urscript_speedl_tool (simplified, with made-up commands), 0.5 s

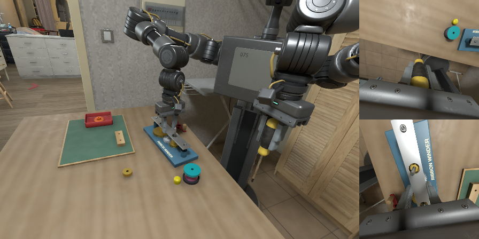R -13 384 633, 0 100 0, -84 0 -54, 35. L 240 238 366, 0 100 0, -41 0 91, 29. Base. Camera 462, 4 47 88, 100 -8 0

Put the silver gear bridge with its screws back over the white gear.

right: speedl(in_tool([-0.001, 0.000, 0.026, 0.00, 0.00, 0.00]), a=5)
right: rq_move(196)
left: speedl(in_tool([0.000, 0.000, 0.000, 0.00, 0.00, 0.00]), a=5)
left: rq_move(254)
set_base([0.000, 0.000, 0.000])
